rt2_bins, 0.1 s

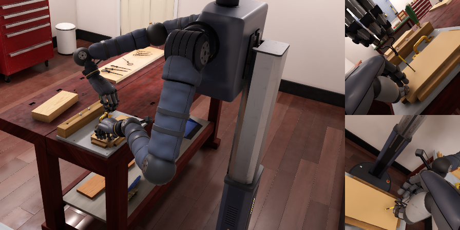R 467 44 144, -5 -2 -100, -99 9 5, 27, tips 15 25 124, 21 68 126, 4 68 126, -13 69 121, -27 71 109. L 432 99 37, 36 -13 -92, -87 32 -38, 1, tips 15 -39 124, 21 -55 126, 4 -55 125, -12 -56 122, -28 -58 109. Base. Camera -295 1071 848, 36 -79 -50, -89 -46 7

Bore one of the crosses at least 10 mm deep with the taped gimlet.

0 128 127 121 127 129 127 209 128 129 128 128 127 128 128 127 128 128 128 128 128 128 128 128 128 128 128 128 128 203 128 128 128 128 128 128 128 128 128 128 128 128 128 128 128 128 128 128
